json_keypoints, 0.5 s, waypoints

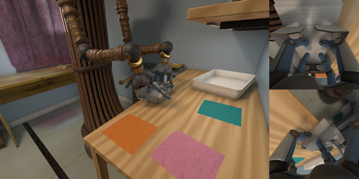R 609 -100 860, -3 43 -90, -8 90 43, 30, tips 0 -25 179, 146 0 158, 0 24 178, -143 0 160. L 602 73 828, 2 -25 -97, 66 73 -17, 55, tips 0 38 179, 38 0 179, 0 -37 179, -37 0 179. Base. Camera 1010 -642 1178, -62 68 -40, 75 66 -4
{"right": {"points": [613.3, -151.2, 968.7, 611.2, -121.9, 849.7, 607.1, -77.3, 871.1], "thumb": [0.0, -25.2, 179.2], "index": [145.8, -0.1, 157.6], "middle": [0.3, 24.1, 178.4], "ring": [-142.9, -0.1, 160.3]}, "left": {"points": [598.9, 102.7, 944.2, 626.7, 100.8, 821.5, 576.7, 45.7, 834.2], "thumb": [0.0, 37.7, 178.6], "index": [37.6, 0.2, 178.9], "middle": [0.4, -37.4, 179.1], "ring": [-37.3, 0.0, 178.9]}, "base": [0.0, 0.0, 0.000]}

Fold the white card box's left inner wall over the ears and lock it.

{"right": {"points": [613.7, -147.8, 962.9, 611.5, -120.7, 843.1, 607.2, -72.9, 865.8], "thumb": [0.0, -25.0, 179.2], "index": [146.6, -0.1, 157.3], "middle": [-0.5, 27.9, 180.9], "ring": [-147.2, -0.1, 156.1]}, "left": {"points": [597.3, 103.8, 935.1, 625.4, 101.4, 812.0, 573.4, 44.3, 826.3], "thumb": [0.0, 41.1, 179.8], "index": [45.6, 1.4, 181.3], "middle": [0.4, -37.8, 179.2], "ring": [-37.7, 0.0, 179.2]}, "base": [-0.2, 0.0, 0.000]}
